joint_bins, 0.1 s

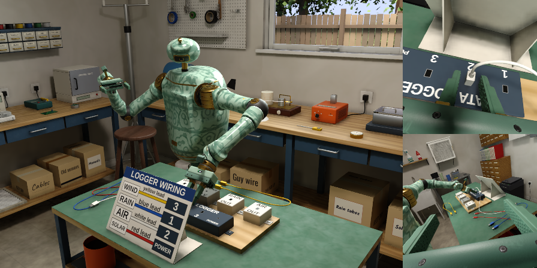R joints 46 35 -6 123 -93 84 -45, 404 -113 1244, 7 99 -9, 100 -7 -6, 110. L joints 88 99 -105 91 -118 22 23, 452 668 962, 73 23 -65, 30 -95 0, 32. Torso joints 335. Base. Camera 1064 1761 1603, -50 -81 -30, -85 53 -3

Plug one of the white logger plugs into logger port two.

128 128 128 128 128 128 128 255 128 129 128 129 127 128 129 74 128 128 128 128
